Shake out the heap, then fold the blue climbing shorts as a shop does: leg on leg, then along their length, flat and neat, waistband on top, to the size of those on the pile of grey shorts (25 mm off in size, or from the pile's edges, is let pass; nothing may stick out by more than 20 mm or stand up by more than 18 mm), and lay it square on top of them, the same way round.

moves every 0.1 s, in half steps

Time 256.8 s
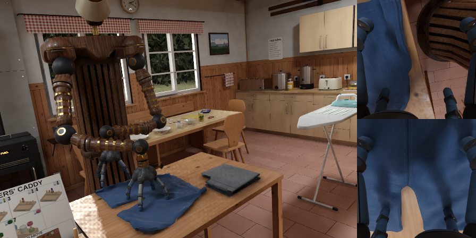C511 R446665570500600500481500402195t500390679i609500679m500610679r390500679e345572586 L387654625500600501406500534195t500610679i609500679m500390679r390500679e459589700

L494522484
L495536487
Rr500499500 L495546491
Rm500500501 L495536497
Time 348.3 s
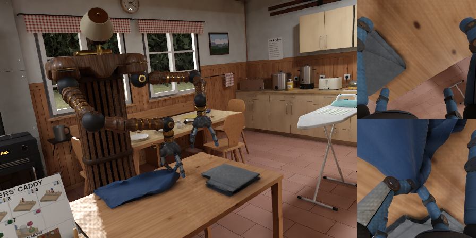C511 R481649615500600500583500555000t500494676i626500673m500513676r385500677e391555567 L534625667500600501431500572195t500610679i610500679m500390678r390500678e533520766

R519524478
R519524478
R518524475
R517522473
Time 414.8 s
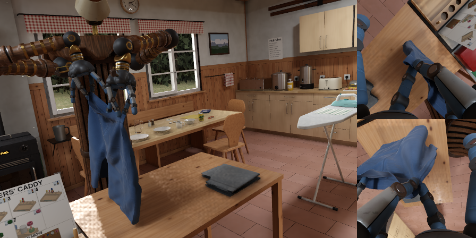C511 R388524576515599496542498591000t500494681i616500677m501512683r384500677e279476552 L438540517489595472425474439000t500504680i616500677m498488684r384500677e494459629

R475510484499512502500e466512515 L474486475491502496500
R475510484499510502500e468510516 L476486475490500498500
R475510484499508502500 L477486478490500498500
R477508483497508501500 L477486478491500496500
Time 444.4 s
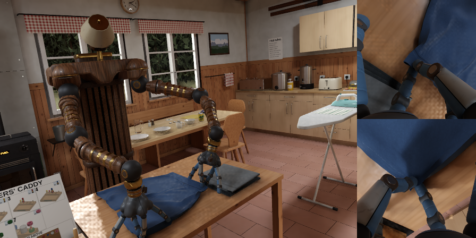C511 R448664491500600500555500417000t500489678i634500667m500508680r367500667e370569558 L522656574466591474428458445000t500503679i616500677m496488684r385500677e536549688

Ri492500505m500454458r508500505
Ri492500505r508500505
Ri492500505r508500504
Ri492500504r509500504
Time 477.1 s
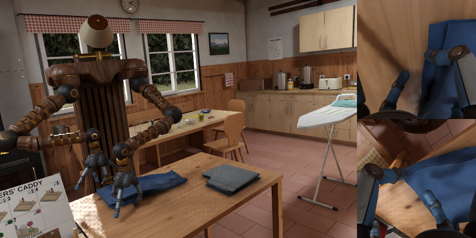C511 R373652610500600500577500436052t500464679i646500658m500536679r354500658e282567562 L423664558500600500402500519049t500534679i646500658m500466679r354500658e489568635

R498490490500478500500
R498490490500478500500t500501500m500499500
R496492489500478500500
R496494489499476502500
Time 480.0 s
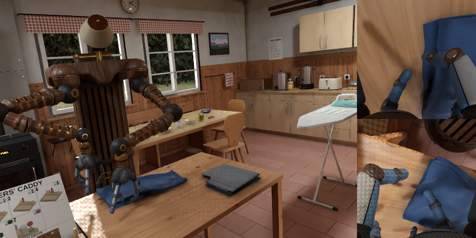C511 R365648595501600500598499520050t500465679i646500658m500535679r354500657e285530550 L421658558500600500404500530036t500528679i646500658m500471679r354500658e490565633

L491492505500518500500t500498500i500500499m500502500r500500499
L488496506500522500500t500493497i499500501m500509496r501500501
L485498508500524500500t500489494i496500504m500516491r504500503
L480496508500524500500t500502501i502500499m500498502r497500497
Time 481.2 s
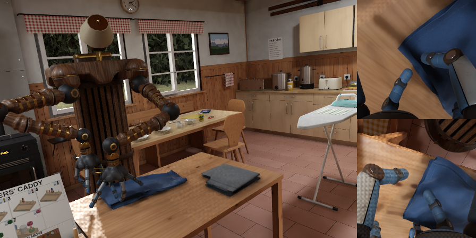C511 R365648595501600500598499520050t500465679i646500658m500535679r354500657e285530550 L409657563500600500435500576031t500526679i646500657m500474679r354500657e486562629

L490500506500516500500
L493502506500508500500
L493506506500506500500
L495510506500506500500
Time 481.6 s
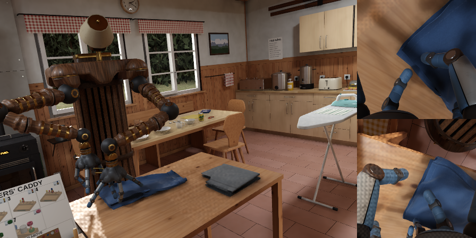C511 R365648595501600500598499520050t500465679i646500658m500535679r354500657e285530550 L407659563500600500440500580031t500526679i646500657m500474679r354500657e485561628

L495514506500506500500
L496516505500504500500
L498516504500504500500
L498516504500506500500
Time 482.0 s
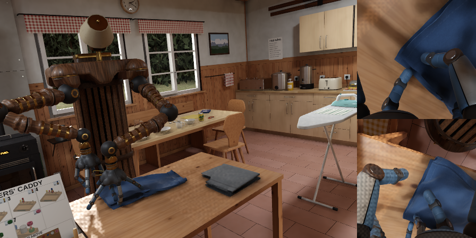C511 R365648595501600500598499520050t500465679i646500658m500535679r354500657e285530550 L407662564500600500443500582031t500526679i646500657m500474679r354500657e484563628

hold
hold
L501498503
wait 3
L502498501
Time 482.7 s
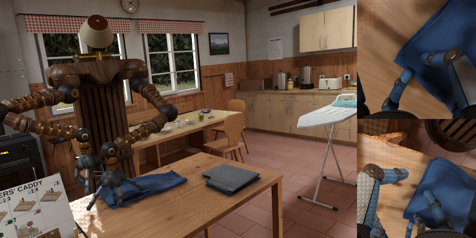C511 R365648595501600500598499520050t500465679i646500658m500535679r354500657e285530550 L406663564500600500444500583031t500525679i646500657m500474679r354500657e483563628

hold
L502498501
hold
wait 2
Lt500495500m500505500
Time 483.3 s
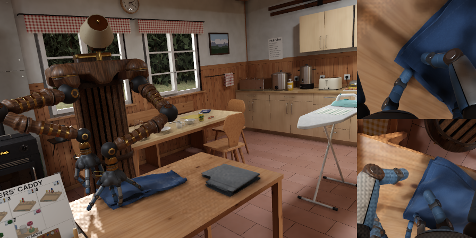C511 R365648595501600500598499520050t500465679i646500658m500535679r354500657e285530550 L407663564500600500444500583031t500526679i646500657m500474679r354500657e483563628

L502498501
L503498499t500495500m500505500
L503498499t500495500m500505500
L503498499t500495500m500505500
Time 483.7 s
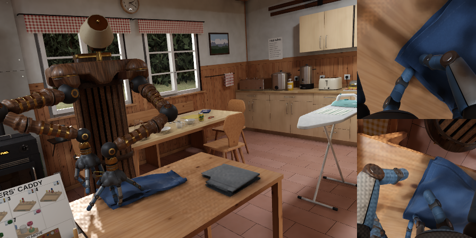C511 R365648595501600500598499520050t500465679i646500658m500535679r354500657e285530550 L407663563500600500444500583021t500520679i646500657m500479679r354500657e483563628

L503498499t500495500m500506500
L503498499t500495500m500506500
L503498499t500495500m500506500
Lt500495500m500506499
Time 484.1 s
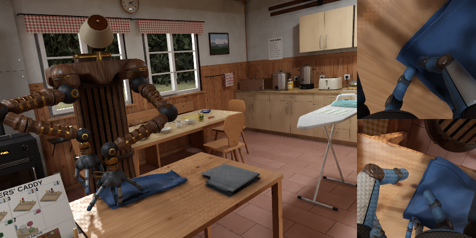C511 R365648595501600500598499520050t500465679i646500658m500535679r354500657e285530550 L408663562500600500444500583008t500514679i646500657m500485680r354500657e483563628

L502498501t500495500m500507499
Lt500495500m500506499
Lt500494500m500506500
L501500503t500493499m500508501
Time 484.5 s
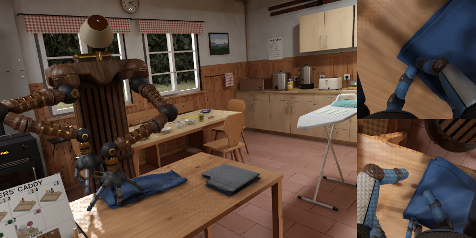C511 R365648595501600500598499520050t500465679i646500658m500535679r354500657e285530550 L408663562500600500444500583001t500510680i646500657m500489680r354500657e483563628

Lt500492500m500509500
Lt500490495i499500501m500515492r501500501
Lt500479486i494500505m499536478r505500505
Lt500467476i493500506m499551462r508500506
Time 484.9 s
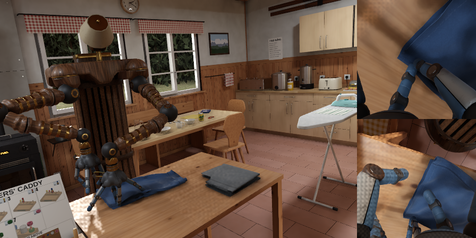C511 R365648595501600500598499520050t500465679i646500658m500535679r354500657e285530550 L408663562500600500444500583000t500505680i645500658m501492682r355500658e483563628

L501498503t500464473i492500506m499555456r508500506
Lt500465474i492500506r508500506
Li492500506m499554455r508500506
Li492500505r508500505
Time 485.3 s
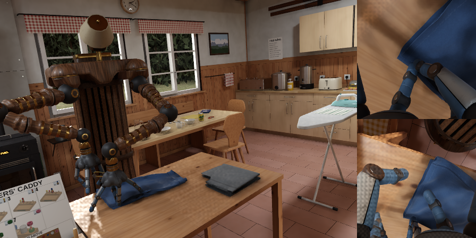C511 R365648595501600500598499520050t500465679i646500658m500535679r354500657e285530550 L408663562500600500444500583000t500505680i635500666m501493683r365500666e483563628

Li492500505r508500505
Li492500505r508500505
Li492500505r508500505
Li491500505r509500505
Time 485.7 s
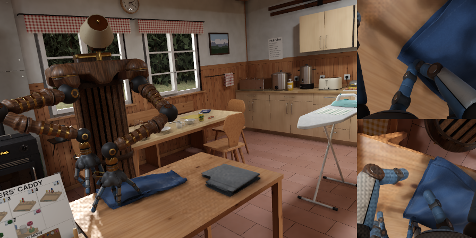C511 R365648595501600500598499520050t500465679i646500658m500535679r354500657e285530550 L408663562500600500444500583000t500505680i626500672m501493683r374500672e483563628

Li492500504r509500504
Li494500503r507500503
Li495500502r505500502
hold
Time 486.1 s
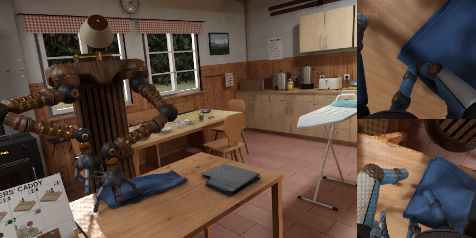C511 R365648595501600500598499520050t500465679i646500658m500535679r354500657e285530550 L408663562500600500444500583000t500505680i617500676m501493683r383500676e483563628

L502496501
L504492497
L505490494
L507490494
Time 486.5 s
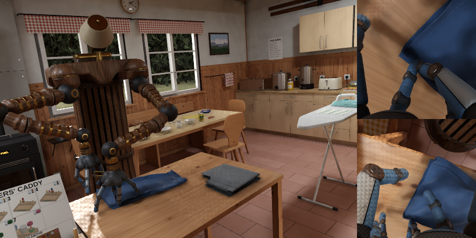C511 R365648595501600500598499520050t500465679i646500658m500535679r354500657e285530550 L409662561500600500444500583000t500505680i615500677m501493683r384500676e483563628

L506492496
L506496496e497492496
L504498495
L504498495
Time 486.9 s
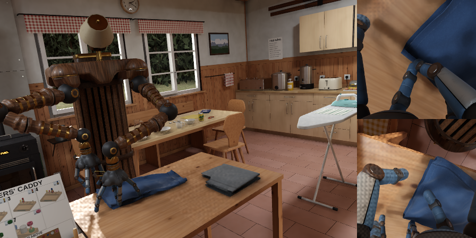C511 R365648595501600500598499520050t500465679i646500658m500535679r354500657e285529550 L410661559500600500444500583000t500505680i615500677m501493683r384500676e483561627

L504498495
L507498494
hold
hold
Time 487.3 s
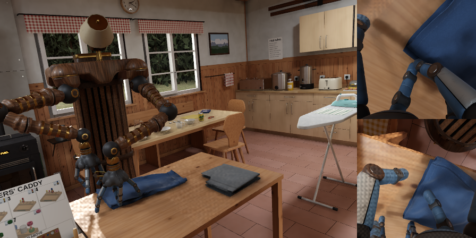C511 R365648595501600500598499520050t500465679i646500658m500535679r354500657e285530550 L411661558500600500444500583000t500505680i615500677m501493683r384500676e483561627

hold
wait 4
Lm499553457
L506490507t500471478i504500498m499548463r497500499
L509484513t500490490i515500492m499523483r484500492
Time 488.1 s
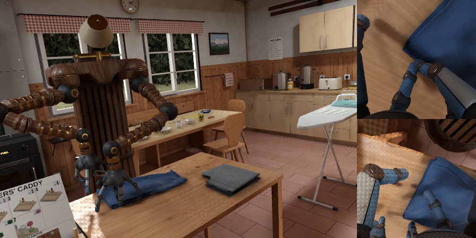C511 R365648595501600500598499520050t500465679i646500658m500535679r354500657e285530550 L411660559500600500444500583000t500505680i617500676m501493683r383500676e484561628

L512482517t500513497i526500485m499493495r479500488
L512484517t500519499i521500487m499484496r478500486
L514488518t500517501i516500488m499481498r484500489
L516492518t500511502r489500491
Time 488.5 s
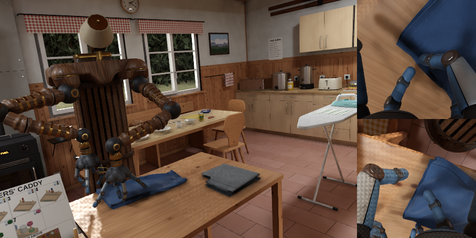C511 R365648595501600500598499520050t500465679i646500658m500535679r354500657e285530550 L414657562500600500445500583023t500523679i638500664m500480678r358500661e488560630

L518494522499500502500i505500495m500492501e521496512
L521496525r497500497e524496514
L524498529i505500496e525500516
L527500533e526502519
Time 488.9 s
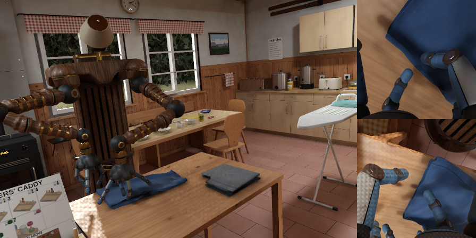C511 R365648595501600500598499520050t500465679i646500658m500535679r354500657e285530550 L419657567499600499444500583030t500525679i639500663m500475679r355500658e494559634

L527498531
L525498527i505500496
L520500523
L514500518
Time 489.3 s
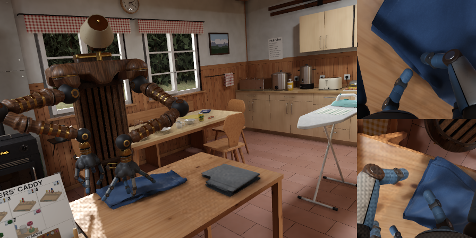C511 R365648595501600500598499520050t500465679i646500658m500535679r354500657e285530550 L424657573499600499444500583030t500525679i644500660m500475679r355500658e500560639

L508500511i503500497
L504502506
L502504505
L504506506
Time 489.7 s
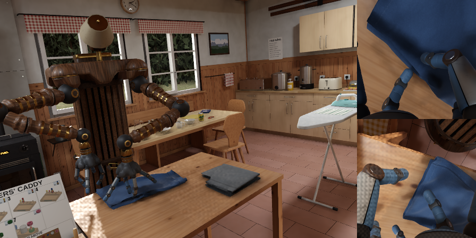C511 R365648595501600500598499520050t500465679i646500658m500535679r354500657e285529550 L425658574499600500444500583030t500525679i644500660m500475679r355500658e501560640

L504510506
L502512505
L501514503
L501514503
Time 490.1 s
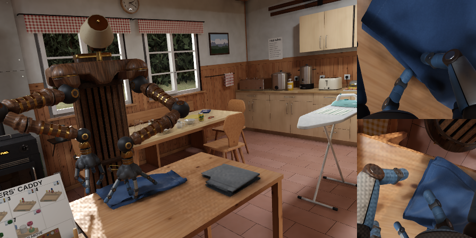C511 R365648595501600500598499520050t500465679i646500658m500535679r354500657e285529550 L425661574499600500444500583030t500525679i644500660m500475679r355500658e501562640

L501516503e493504497
L501516503
hold
hold
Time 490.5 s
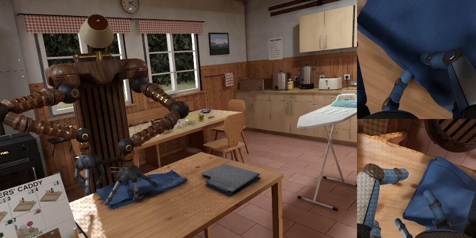C511 R365648595501600500598499520050t500465679i646500658m500535679r354500657e285529550 L425664574499600500444500583030t500525679i644500660m500475679r355500658e501563640

hold
L501500503
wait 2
L502500501t500495500i502500498m500504500
hold
L503500499t500494500m500504500
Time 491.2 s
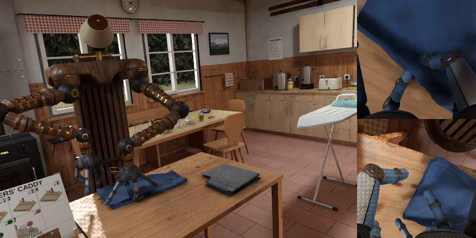C511 R365648595501600500598499520050t500465679i646500658m500535679r354500657e285529550 L425664574499600500444500583023t500521679i643500661m500478679r355500658e501563640

Lt500494500m500505500
L503500499t500494499m500505500
L504500497t500494499m500505500
Lt500494500m500505500
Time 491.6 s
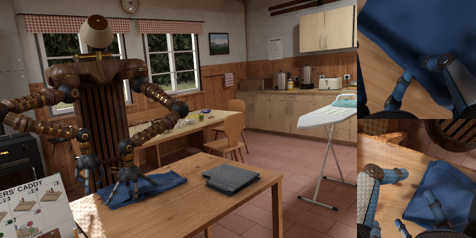C511 R365648595501600500598499520050t500465679i646500658m500535679r354500657e285529550 L426664573499600500444500583013t500515679i642500661m500483679r355500658e500563640

L503500499t500495500m500505500
L503498499t500494500m500505500
L503500499t500493499m500506499
L503500499m500506499
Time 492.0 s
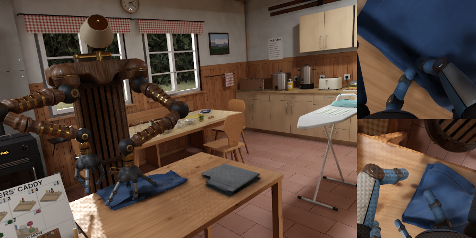C511 R365648595501600500598499520050t500465679i646500658m500535679r354500657e285529550 L426664573499600500444500583002t500510680i642500661m500488679r355500658e500563640

Lt500493499m500506499
Lt500499499m500507500
Lm500508501
Lt500484491i502500498m500521487r503500503
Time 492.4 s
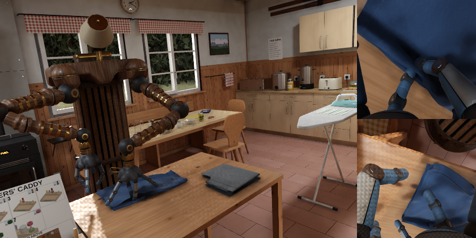C511 R365648595501600500598499520050t500465679i646500658m500535679r354500657e285529550 L427664572499600500444500583000t500511681i642500661m500491682r355500658e500562640

Lt500471482i498500501m500536471r506500505
Lt500461472i494500504m500546454r508500506
Li493500506m501548455r508500506
Lt500466474i495500504r508500506
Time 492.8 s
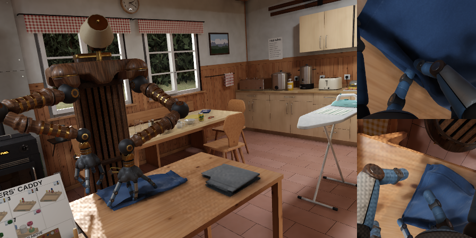C511 R365648595501600500598499520050t500465679i646500658m500535679r354500657e285529550 L426664572499600500444500583000t500506679i633500668m500488682r363500664e500563640

Li497500502r508500505
L501498503i497500502m500550456r508500505
L502494501r508500505
L503492499i497500502r508500505
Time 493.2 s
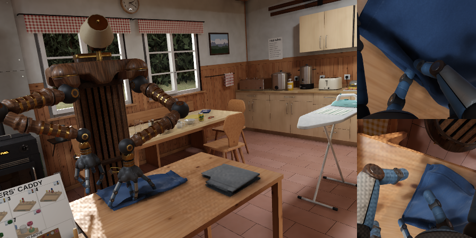C511 R365648595501600500598499520050t500465679i646500658m500535679r354500657e285529550 L427663572499600500444500583000t500505679i630500670m499488682r372500670e500562640

L503490499r508500504
L503488499r508500504
L503488499r507500504
L503492499
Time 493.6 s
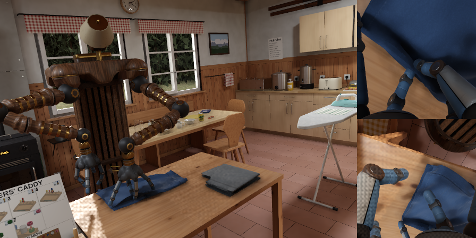C511 R365648595501600500598499520050t500465679i646500658m500535679r354500657e285529550 L427661571499600500444500583000t500505679i628500672m499488682r381500675e501561640

Lr504500502
hold
Lr502500501
hold
Lt500471478i502500499m501544462r497500499
Lt500489490i508500494m501524481r485500492
Lt500509498i513500490m501500494r483500491
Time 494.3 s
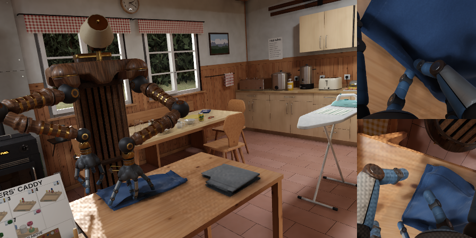C511 R365648595501600500598499520050t500465679i646500658m500535679r354500657e285529550 L427661571499600500444500583000t500505679i630500670m499487681r381500675e501561640

Lt500515501i510500492m501493498r479500487
Lt500516501i510500492m501491499r483500487
Lt500511502i507500495m500490502r487500489
Lt500502500m500496501r492500493
